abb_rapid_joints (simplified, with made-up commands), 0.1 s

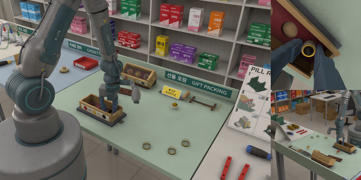R joints 18 29 139 -1 13 143, 364 -109 878, -1 0 -100, 35 -94 0, 33. Torso joints 221. Base. Camera -410 -631 1574, 76 40 -52, 47 -88 2
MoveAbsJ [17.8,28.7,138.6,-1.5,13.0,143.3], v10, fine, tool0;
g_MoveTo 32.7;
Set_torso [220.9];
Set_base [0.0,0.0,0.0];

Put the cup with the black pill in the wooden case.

MoveAbsJ [17.9,28.8,138.5,-1.4,12.8,143.2], v10, fine, tool0;
g_MoveTo 42.8;
Set_base [0.2,0.0,0.0];
